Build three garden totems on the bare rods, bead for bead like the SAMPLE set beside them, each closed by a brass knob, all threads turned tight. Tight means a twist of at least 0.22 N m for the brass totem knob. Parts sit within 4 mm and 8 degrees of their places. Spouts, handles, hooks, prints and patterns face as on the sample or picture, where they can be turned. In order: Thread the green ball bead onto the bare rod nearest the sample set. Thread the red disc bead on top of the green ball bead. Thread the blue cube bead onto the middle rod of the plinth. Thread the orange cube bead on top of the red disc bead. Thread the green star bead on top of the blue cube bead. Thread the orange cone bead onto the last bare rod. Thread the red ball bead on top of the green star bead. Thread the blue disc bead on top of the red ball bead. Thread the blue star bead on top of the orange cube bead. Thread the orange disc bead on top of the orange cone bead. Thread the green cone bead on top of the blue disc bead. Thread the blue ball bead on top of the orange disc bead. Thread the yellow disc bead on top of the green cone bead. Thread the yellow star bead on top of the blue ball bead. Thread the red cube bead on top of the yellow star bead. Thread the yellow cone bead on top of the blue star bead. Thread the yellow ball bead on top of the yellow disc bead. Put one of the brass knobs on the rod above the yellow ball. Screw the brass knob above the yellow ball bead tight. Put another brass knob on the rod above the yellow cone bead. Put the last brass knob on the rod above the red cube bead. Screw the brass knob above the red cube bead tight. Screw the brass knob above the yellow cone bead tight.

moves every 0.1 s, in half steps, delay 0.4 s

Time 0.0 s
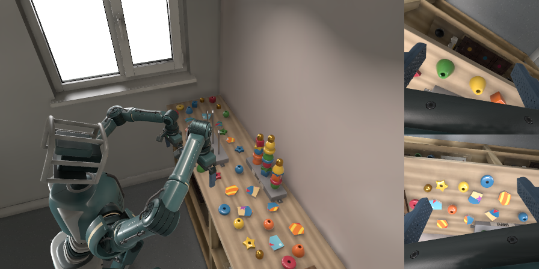C539 R497698433500600500440500580110e470668367 L459751523500600500440500580110e388706545

hold
R500500500501502498500 L502500508504504497500
R502500501504506497500e505506496 L507500520507508495500
R505498503506514497500e509512491 L516496536517518489500
R508500507509522496500e513516489 L529492555527528480500
R510500508512528495500e517520486 L538480571539538476500
R510498508515534494500e520526484 L546468587548544474500
R511498508517538494500e515522481 L547452592559546475500
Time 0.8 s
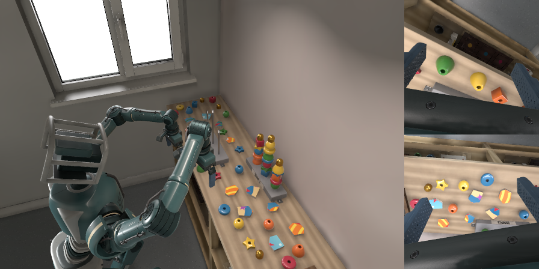C539 R497698433501600501441500581110e470668367 L460751525502600502442499581110e388706545

R513498509521542495500e507516479 L545440593563546477500
R510498510521540495500e509518480 L541428587565542481500
R510496510520538497500e508518482 L538418580567536482500
R513498509522538498500 L533410568567532482500
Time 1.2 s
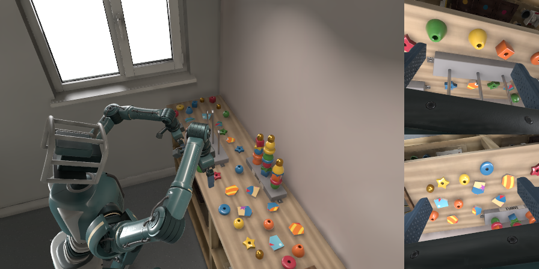C539 R499697434506599509458495590110e474672364 L467747539521595524463485592110e384704546

R513498509523540499500e506518481 L528402561567528482500
R511498508522540501500e508520482 L521394548569524483500
R513498509523538504500e509520484 L517388539569520483500
R512498511523536504500e510524485 L512384525567518482500
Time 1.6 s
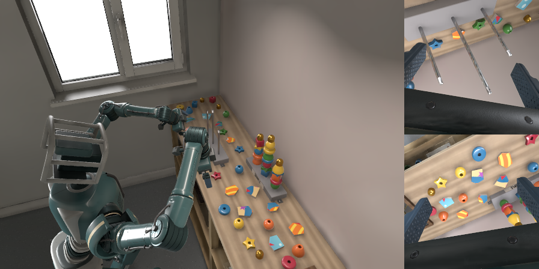C539 R502697436514597521488480597110e475676360 L477730559548567556487442580110e379700547

R512496511526538503500 L507382513565518481500
R511498508527538506500 L501382498564518478500e471492502
R511496508526534507500 L497382485564518478500e473494503
R511498508526534507500e504520484 L493388467563520477500e472500505
